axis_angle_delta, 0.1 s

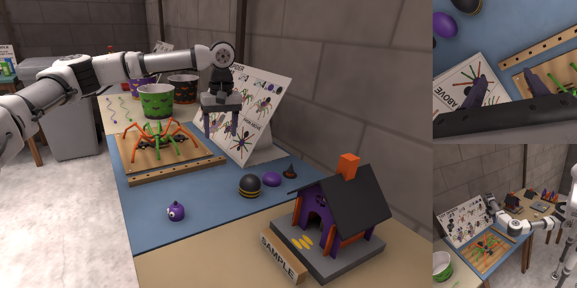R 796 46 110, 0 0 -100, -85 52 0, 70. Base. Camera 315 -437 414, 62 64 -45, 72 -69 1

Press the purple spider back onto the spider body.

position: 1.4 -6.2 0.0; rotation: -0.02 -0.08 -1.00 6.2
base: 0.0 0.0 0.0
